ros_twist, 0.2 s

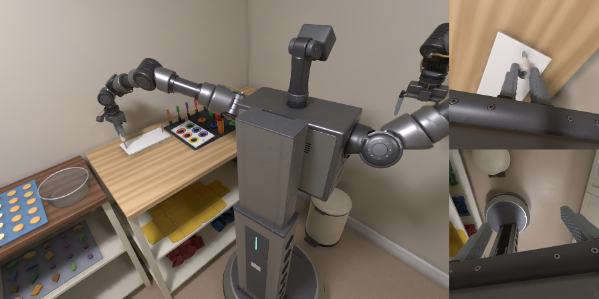R 427 -310 272, 0 0 -100, 0 -100 0, 110. L -172 841 111, 1 1 -100, -8 100 1, 19. Base. Camera -635 -289 754, 60 54 -59, 63 -77 -7

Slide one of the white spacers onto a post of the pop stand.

right_twist: {linear: {x: 0.000, y: 0.000, z: 0.000}, angular: {x: 0.00, y: 0.00, z: 0.00}}
right_gripper: {position: 0.110}
left_twist: {linear: {x: 0.003, y: -0.003, z: -0.092}, angular: {x: 0.00, y: 0.00, z: 0.00}}
left_gripper: {position: 0.013}
cmd_vel: {linear: {x: 0.000, y: 0.000}, angular: {z: 0.00}}
